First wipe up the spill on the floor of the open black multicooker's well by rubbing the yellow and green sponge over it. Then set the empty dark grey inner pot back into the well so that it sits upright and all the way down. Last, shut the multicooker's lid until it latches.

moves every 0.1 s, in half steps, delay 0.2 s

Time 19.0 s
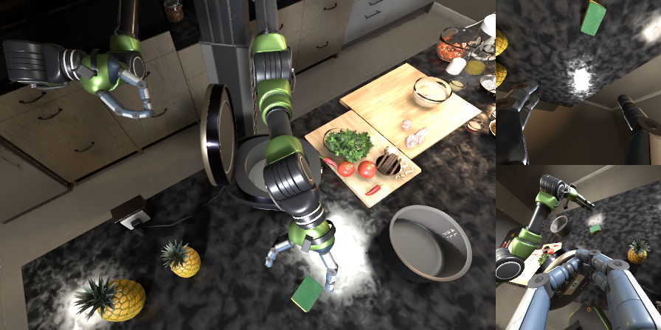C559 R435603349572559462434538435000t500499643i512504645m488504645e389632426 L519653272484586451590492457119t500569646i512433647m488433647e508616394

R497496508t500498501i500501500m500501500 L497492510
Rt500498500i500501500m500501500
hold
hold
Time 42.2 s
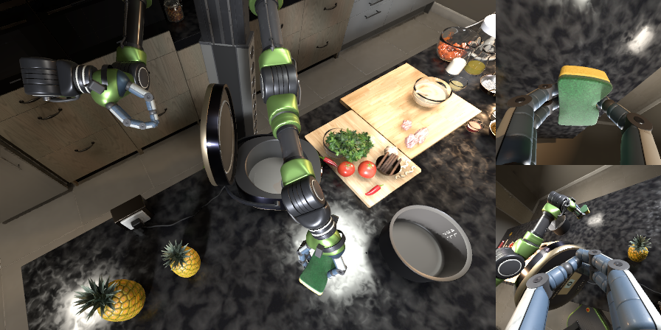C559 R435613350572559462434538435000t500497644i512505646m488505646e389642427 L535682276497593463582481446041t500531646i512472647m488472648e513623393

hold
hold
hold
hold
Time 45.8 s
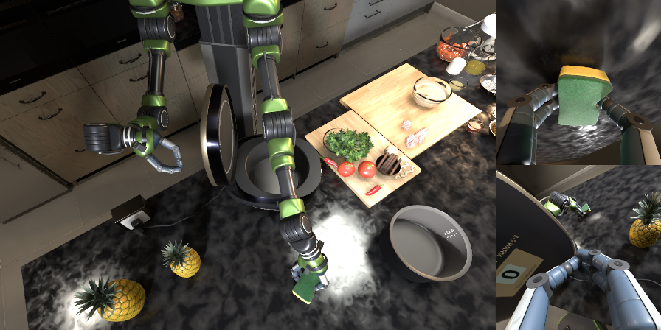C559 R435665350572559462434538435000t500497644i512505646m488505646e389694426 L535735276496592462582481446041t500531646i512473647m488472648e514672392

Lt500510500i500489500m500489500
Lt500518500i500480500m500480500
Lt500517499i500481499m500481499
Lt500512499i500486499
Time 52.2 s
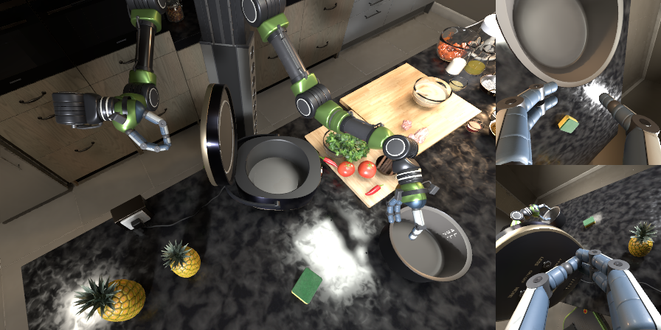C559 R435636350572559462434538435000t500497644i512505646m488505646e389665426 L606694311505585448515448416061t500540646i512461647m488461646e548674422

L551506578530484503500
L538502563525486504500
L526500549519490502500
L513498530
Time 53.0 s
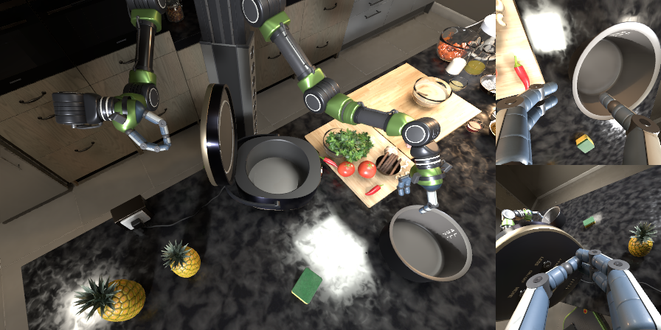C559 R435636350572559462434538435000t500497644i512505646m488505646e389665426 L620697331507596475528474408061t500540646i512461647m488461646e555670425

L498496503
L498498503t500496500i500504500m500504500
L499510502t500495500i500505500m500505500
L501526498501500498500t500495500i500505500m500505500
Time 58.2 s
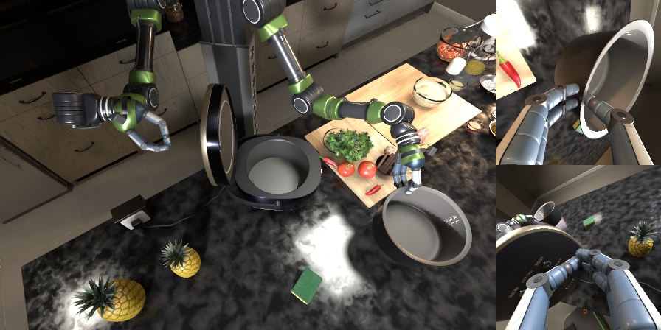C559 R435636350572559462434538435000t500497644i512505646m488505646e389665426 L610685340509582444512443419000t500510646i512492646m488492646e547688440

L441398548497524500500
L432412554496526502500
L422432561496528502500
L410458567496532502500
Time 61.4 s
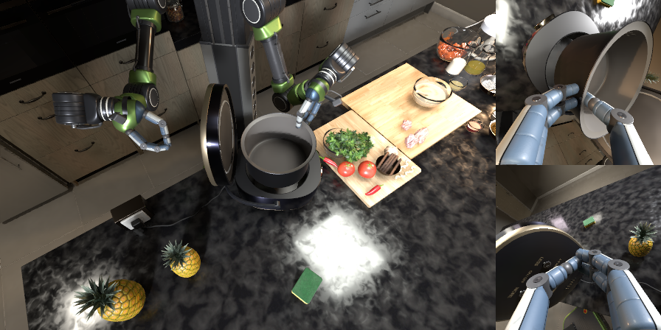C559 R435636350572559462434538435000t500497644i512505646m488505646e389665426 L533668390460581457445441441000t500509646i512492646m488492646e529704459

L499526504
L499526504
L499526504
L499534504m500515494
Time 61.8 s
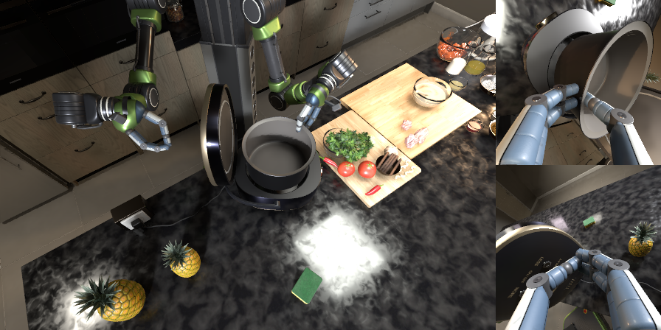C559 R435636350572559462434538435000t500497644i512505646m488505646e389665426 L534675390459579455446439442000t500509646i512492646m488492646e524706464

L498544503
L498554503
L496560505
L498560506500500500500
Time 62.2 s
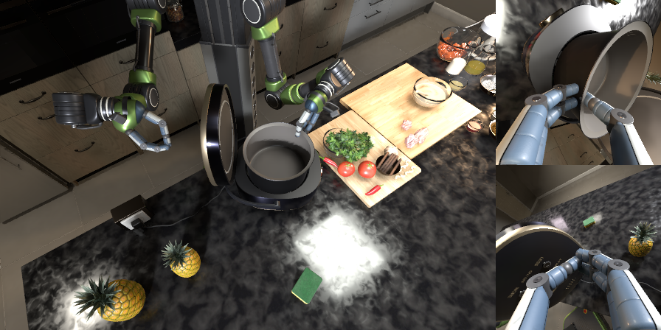C559 R435636350572559462434538435000t500497644i512505646m488505646e389665426 L534683390459579455446439442000t500509646i512492646m488492646e519708468

L498558506504500495500
L496546502509500492500
L496532499510500490500
L496514499510500490500
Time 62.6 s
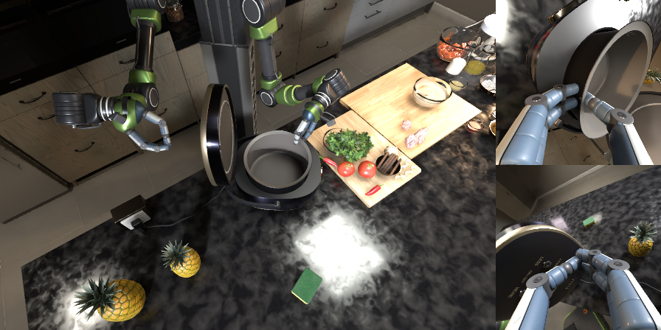C559 R435636350572559462434538435000t500497644i512505646m488505646e389665426 L533693390461582458444442440000t500509646i512492646m488492646e515709472

L497506500509500492500
L496500502508500493500
L496498502505500496500
L498496503501500498500
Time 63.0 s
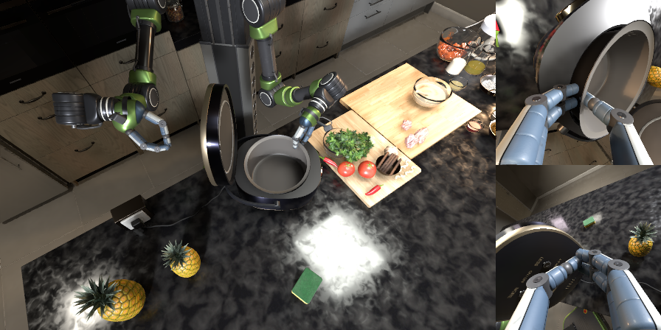C559 R435636349572559462434538435000t500497644i512505646m488505646e389665426 L533698390467588465440452436000t500509646i512492646m488492646e514709471

hold
hold
L499494504t500477486i500515493m500512495
L499494504501500498500t500491496i500506498m500505499
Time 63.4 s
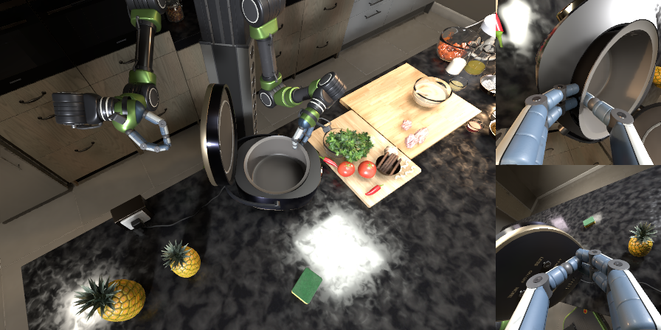C559 R435636350572559462434538435000t500497644i512505646m488505646e389665426 L533698389469589467439455435000t500509646i512492646m488492646e514709470

L499492504t500501500i500499500m500499500
L499490504t500502500i500498500m500498500
L501490506t500503500i500496500m500496500
L501490506499500502500t500504500i500496500m500497500
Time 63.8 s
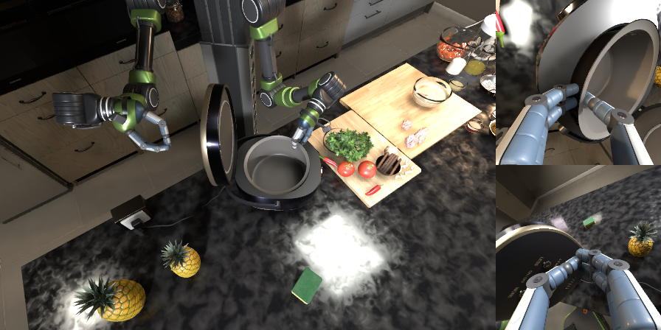C559 R435636350572559462434538435000t500497644i512505646m488505646e389665426 L533697390470590468439456434002t500510646i512491647m488490647e515709470

L499478504496500505500t500511499i500489499m500489499
L499462504492500507500t500514500i500484499m500484499
L507444508487498510500i500485499m500484499
L521436516485494514500t500506500i500493500m500494500
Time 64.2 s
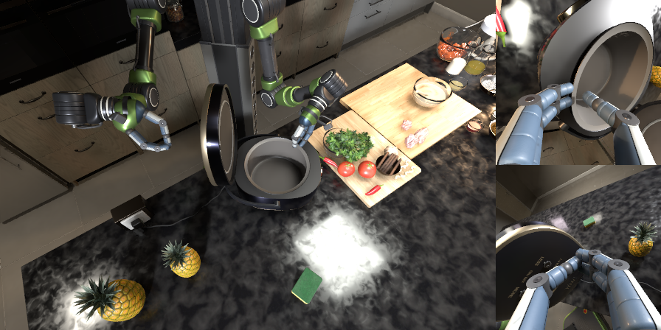C559 R435636350572559462434538435000t500497644i512505646m488505646e389665426 L533695390469589466440454435018t500517646i512482647m488482646e515709469

R499498504 L550444533487486510500i500501500m500501500
L580460550492480507500i500503500
L596476559495476504500
L596482559498476503500
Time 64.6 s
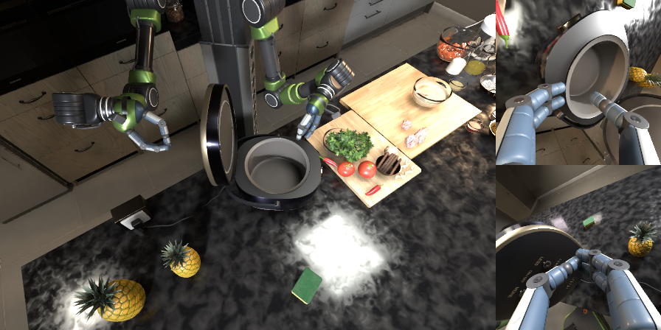C559 R435636350572559462434538435000t500497644i512505646m488505646e389665426 L541684394465583457448445435035t500526646i512474646m488474646e521708468

L582486554499478502500
L566488545500482500500
L540492530500488500500
hold
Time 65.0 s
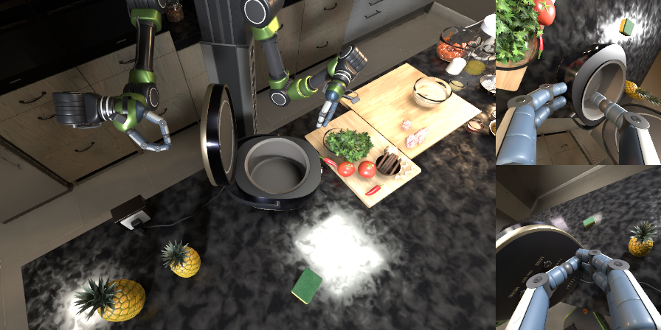C559 R435636350572559462434538435000t500497644i512505646m488505646e389665426 L557681403470582451458443430034t500526646i512475646m488475646e526707471

hold
hold
hold
hold
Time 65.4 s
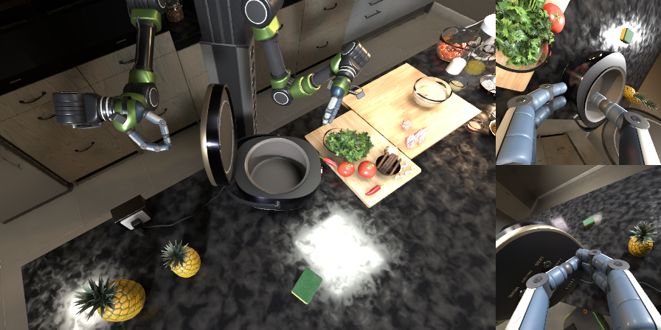C559 R435636350572559462434538435000t500497644i512505646m488505646e389665426 L560681405471582450460443428034t500526646i512475646m488475646e527706471

L499500502
L500502503
L499502502
hold
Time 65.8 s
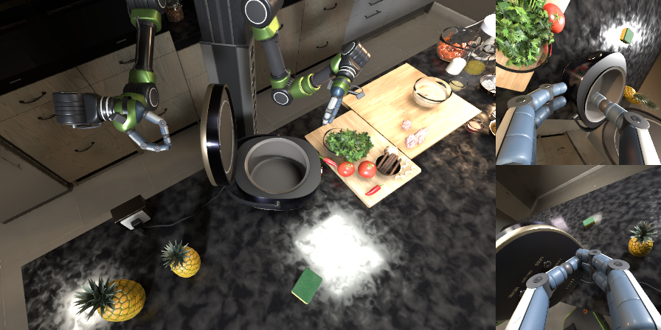C559 R435636350572559462434538435000t500497644i512505646m488505646e389665426 L560681405471582450460443428034t500526646i512475646m488475646e527706471

hold
hold
R507488528504496501500
R515478554510494500500
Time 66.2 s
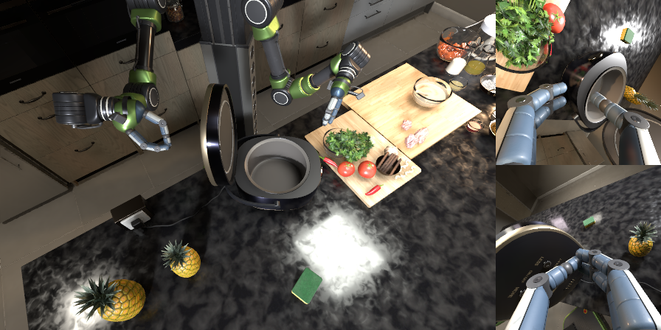C559 R435636350572559462434538435000t500497644i512505646m488505646e389665426 L560682404471582450460443428034t500526646i512475646m488475646e527706471

R522468577514492501500
R529466584516492502500
R541470576515492504500
R551478558512492504500
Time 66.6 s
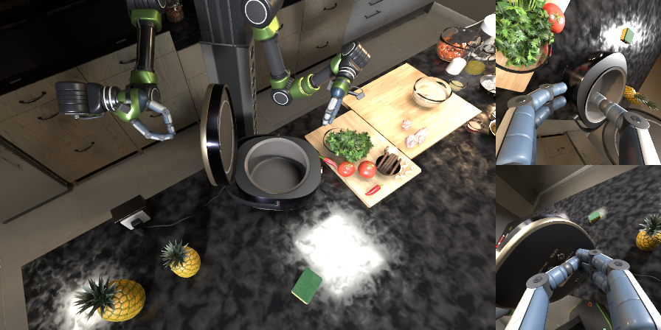C559 R439632361573562469437542435000t500497644i512505646m488505646e391666427 L560682405471582450460443428034t500526646i512475646m488475646e527706471

R554484538509494504500
R549488524508496503500
R548492513
R550494507
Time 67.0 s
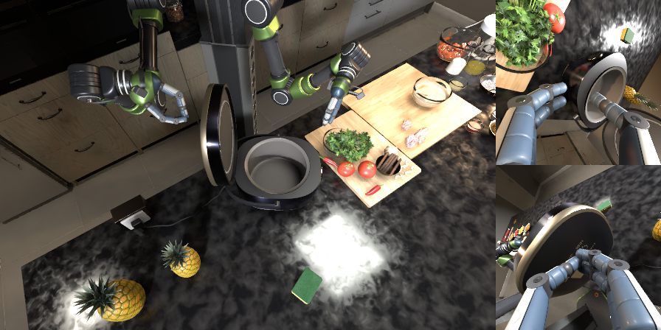C559 R448629368572565476438545436000t500497644i512505646m488505646e395666427 L560682405471582450460443428034t500526646i512475646m488475646e527706471

R563492502502500501500
R577488500
R596486499503498502500
R610490500503498502500t500504499i500496499m500496499
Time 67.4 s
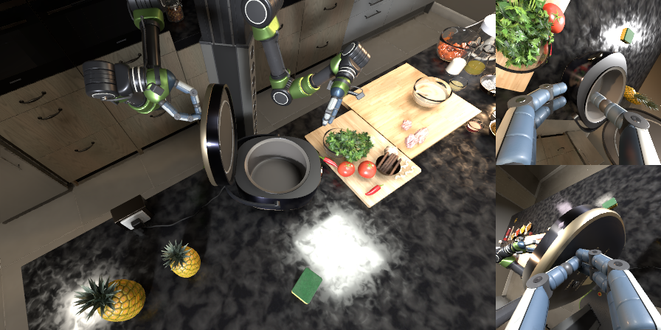C559 R460627369571566477437545437000t500497644i512505646m488505646e403664426 L560682405471582450460443428034t500526646i512475646m488475646e527706471

R620498500503498502500i500496498m500496498
R623506500503500502500t500505498i500495498m500495498
R623516500505500504500
R621526499505500504500t500505497i500494497m500494497
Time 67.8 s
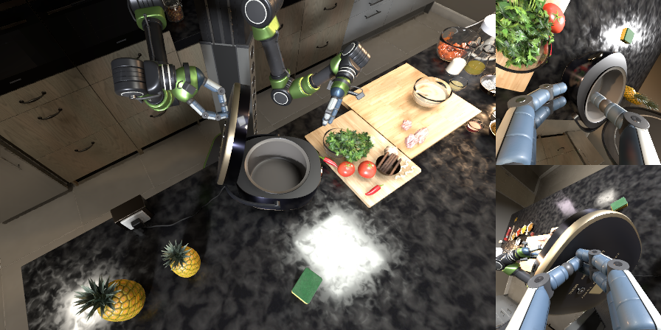C559 R480627368570568480437546437000t500498644i512505646m488505646e416660426 L560682405471582450460443428034t500526646i512475646m488475646e527706471

R618536499504500505500t500506497
R616544499504500505500t500507497i500493497m500493497
R610552500t500508496i500493497m500493497
R607560501503502502500t500509496i500492497m500492497
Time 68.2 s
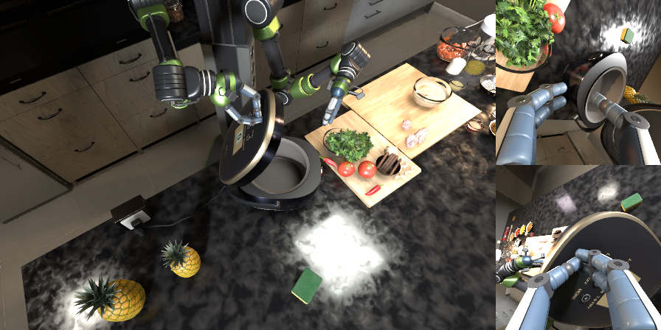C559 R500632366568571482436546438000t500498644i512504646m488504646e425657427 L560682405471582450460443428034t500526646i512475646m488475646e527707471

R600570500505502504500t500509495i500491496m500491496
R596576499504502505500t500510495
R587584500504504505500
R582590501502504504500t500510494i500490495m500491495
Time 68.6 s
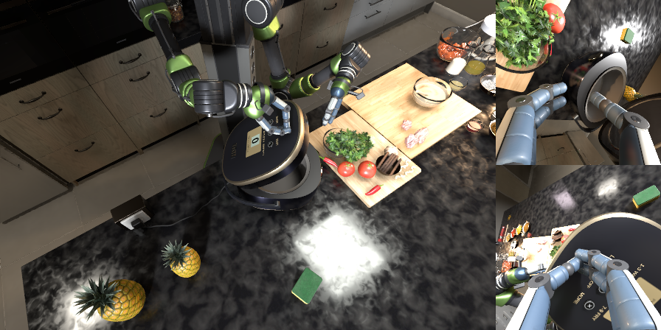C559 R521645365566574485435546440000t500499643i512504646m488504645e437654431 L560682405471582450460443428034t500526646i512475646m488475646e527707471

R572594501502504504500t500511494m500490496
R560592503502504504500t500507497i500494497m500494498
R549586502501504506500t500499500i500499500m500499500
R539580502499504504500t500498500i500501500m500501500
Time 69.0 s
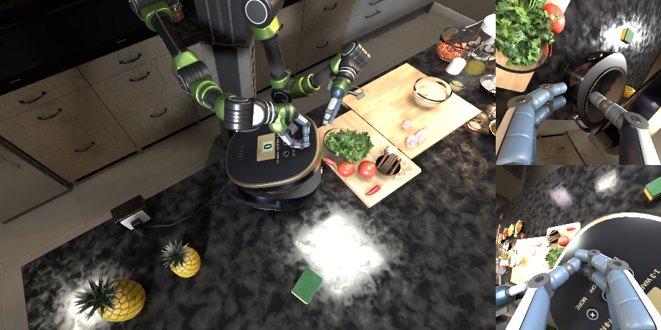C559 R534660365564576485432545442000t500499643i512504646m488503645e442652433 L560682405471582450460443428034t500526646i512475646m488475646e527707471

R529570502500504503500t500498500m500501500
R522564504500504503500
R515554504500504503500
R510546503
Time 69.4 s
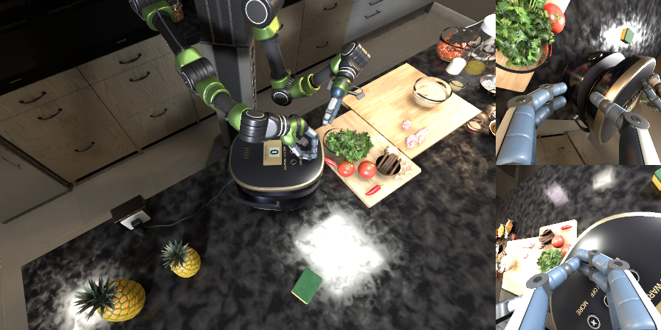C559 R541674364561577484430544444000t500497644i512505646m488504645e445650434 L560682405471582450460443428034t500526646i512475646m488475646e527707471

R508534503
R505524504
R502514504
Rm500501500
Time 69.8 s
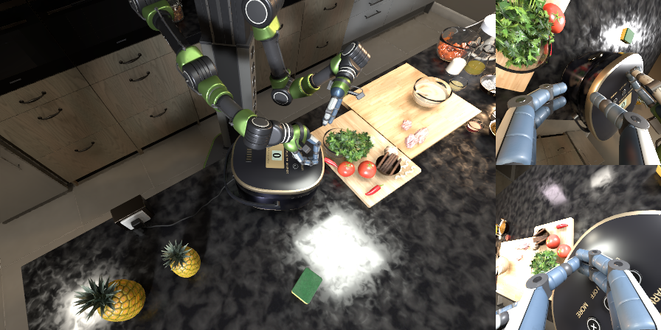C559 R543683364560578483429543445000t500497644i512505646m488504646e447649435 L560682405471582450460443428034t500526646i512475646m488475646e527707471

R496502505
hold
Ri500499500m500502501
R496494505t500499500
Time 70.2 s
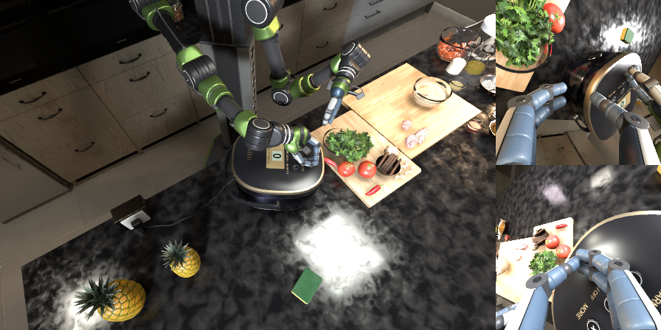C559 R544683364560578483429543445000t500496644i512505646m488504645e447649435 L560682405471582450460443428034t500526646i512475646m488475646e527707471

R496458505t500492501i500507501m500510502
R495416506t500479502i500520501m500523502
R481390518t500475502i500525501m500526502
R465394534t500475500i500522500m500523500
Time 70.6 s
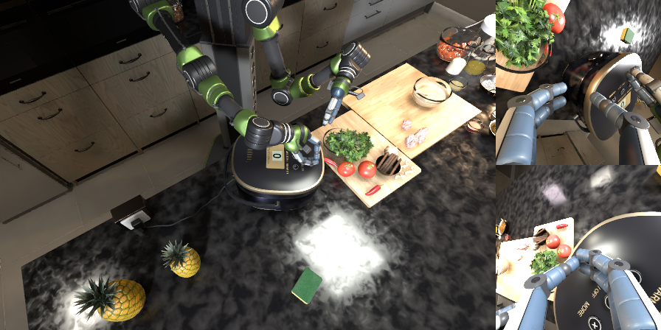C559 R544678364560578483428543445007t500488645i512511647m488513647e447648435 L560682404471582450460443428034t500526646i512475646m488475646e527707471

R452416544i500514500
R451432546m500506499
R456450542502500501500t500498500
R465462534
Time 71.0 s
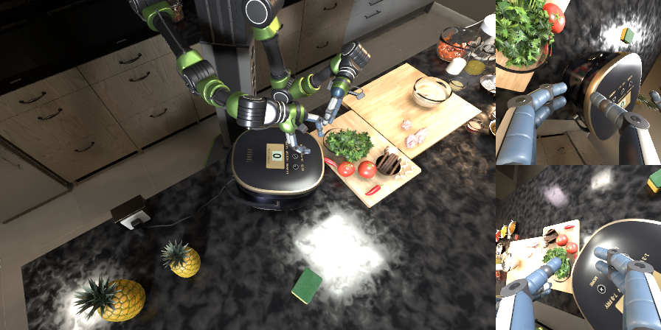C559 R538662369560578483428543445051t500465645i512532647m488534647e445654436 L560682405471582450460443428034t500526646i512475646m488475646e527707471

R479478522
Rt500501500
R496496505
hold
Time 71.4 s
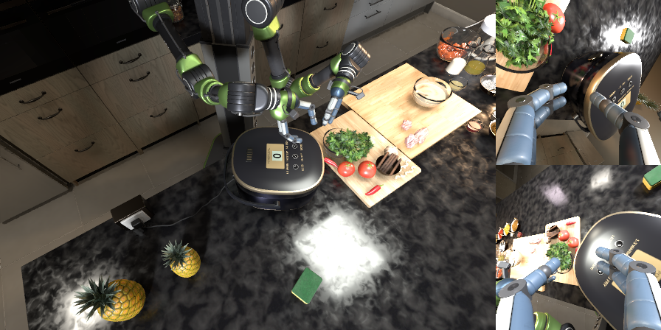C559 R533656375560578483428543445053t500464645i512534647m488535647e443660438 L560682405471582450460443428034t500526646i512475646m488475646e527707471

hold
hold
hold
hold
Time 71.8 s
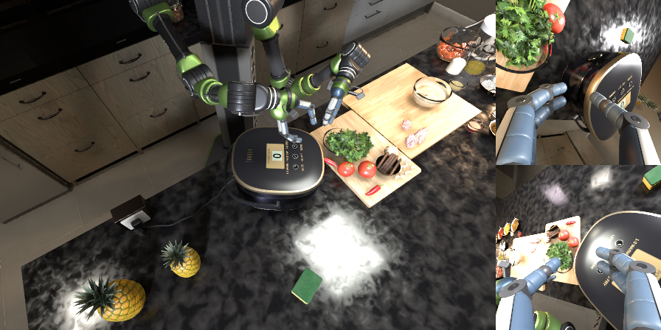C559 R533656375560578483428543445053t500464645i512534647m488535647e443660438 L560682404471582450460443428034t500526646i512475646m488475646e527707471

hold
hold
hold
hold
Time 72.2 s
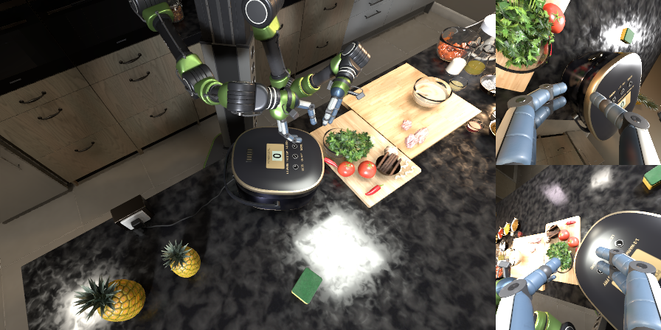C559 R533656375560578483428543445053t500464645i512534647m488535647e443660438 L560682405471582450460443428034t500526646i512475646m488475646e527707471

hold
hold
hold
hold
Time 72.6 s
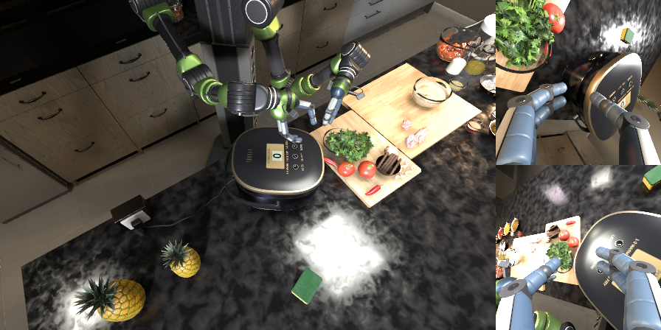C559 R533656375560578483428543445053t500464645i512534647m488535647e443660438 L560682405471582450460443428034t500526646i512475646m488475646e527707471

hold
hold
hold
hold
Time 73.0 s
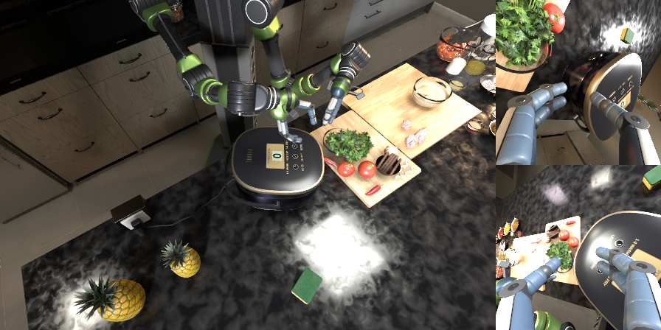C559 R533656375560578483428543445053t500464645i512534647m488535647e443660438 L560682405471582450460443428034t500526646i512475646m488475646e527707471

done
